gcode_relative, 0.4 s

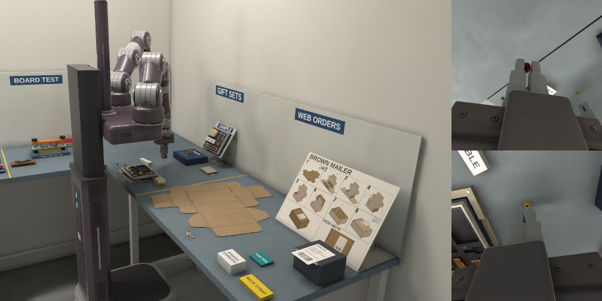R 279 149 65, 0 -1 -100, 100 0 0, 3. L 278 396 151, 0 0 -100, 61 -79 0, 9. Base. Camera -556 -1750 742, 52 80 -29, 85 -53 4

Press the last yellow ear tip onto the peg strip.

T1 G91 G1 X0.5 Y-3.0 Z-42.4 A0.0 B0.0 C-0.4 S17.4
T2 G91 G1 X0.0 Y0.0 Z0.0 A0.0 B0.0 C0.0 S6.7
